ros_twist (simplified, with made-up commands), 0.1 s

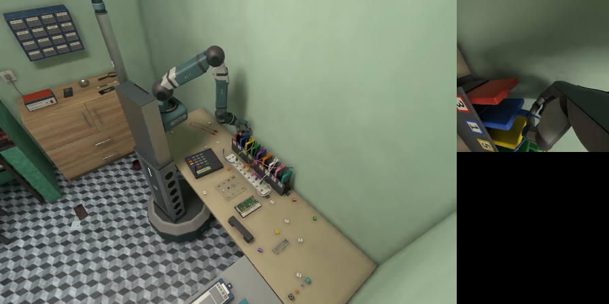R 400 -339 187, -2 -59 -81, 99 -12 6, 0, tips 18 33 106, 20 50 106, 6 43 74. Base. Camera -541 -1028 1249, 51 46 -73, 68 -73 1

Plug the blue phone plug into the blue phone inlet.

twist: {linear: {x: 0.004, y: 0.000, z: -0.002}, angular: {x: -0.14, y: -0.01, z: 0.18}}
gripper: {position: 0.000}
thumb: {thumb_x: 0.010, thumb_y: 0.091, thumb_z: -0.062}
index: {index_x: 0.020, index_y: -0.073, index_z: -0.065}
middle: {middle_x: 0.000, middle_y: 0.000, middle_z: -0.010}
cmd_vel: {linear: {x: 0.000, y: 0.000}, angular: {z: 0.00}}
